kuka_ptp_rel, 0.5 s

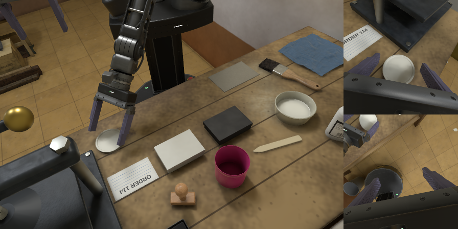R joints -73 10 -92 97 -9 77 -16, 431 -366 280, 0 0 -100, 0 -100 0, 110. L joints -42 71 -15 72 13 5 -18, 658 -252 42, 55 -45 -70, -64 -77 0, 105. Torso joints 537. Camera 1120 -68 601, -66 3 -75, 16 98 -10

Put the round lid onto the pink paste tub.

R: PTP_REL {A1 0.10, A2 0.00, A3 0.09, A4 -0.02, A5 0.01, A6 0.00, A7 -0.03}
L: PTP_REL {A1 0.50, A2 1.17, A3 0.40, A4 -0.38, A5 -0.11, A6 -0.89, A7 -0.13}
